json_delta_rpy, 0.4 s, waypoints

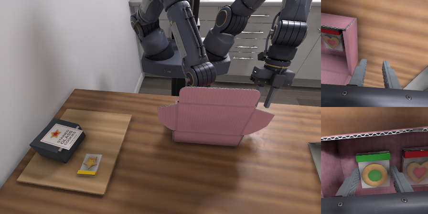R 499 36 24, 0 -1 -100, 3 100 -1, 58. L 473 261 116, 34 -10 -94, 0 99 -10, 30. Base. Camera 931 -27 563, -68 -10 -72, -9 99 -4

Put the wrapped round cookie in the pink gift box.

{"right": {"position": {"x": -0.7, "y": -1.0, "z": -7.2}, "rotation": {"roll": 0.1, "pitch": -0.1, "yaw": 0.0}, "grip": 0.49}, "left": {"position": {"x": -0.2, "y": -0.1, "z": 0.1}}, "base": {"forward": -0.1, "left": 0.0, "turn_left": 0.0}}
